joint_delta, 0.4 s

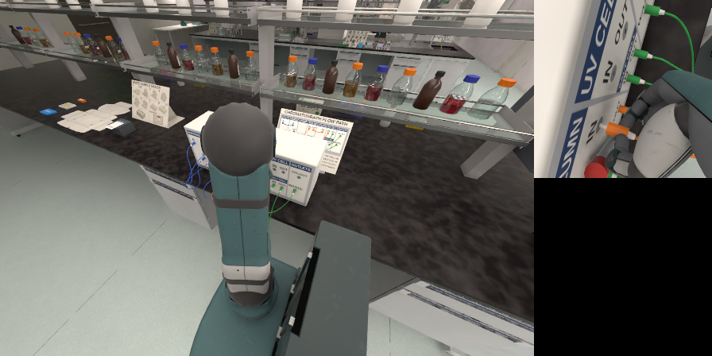R joints 68 7 130 16 140, 253 -444 991, 65 -57 -50, -58 6 -81, 0, tips 17 35 106, 19 56 108, 7 45 62. Torso joints 606. Base. Head -66 46. Camera -27 99 1559, 29 -64 -72, -91 -41 0

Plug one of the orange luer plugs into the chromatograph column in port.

R503504495501498499t503518490i504483489m500500500 B500500500 E501500
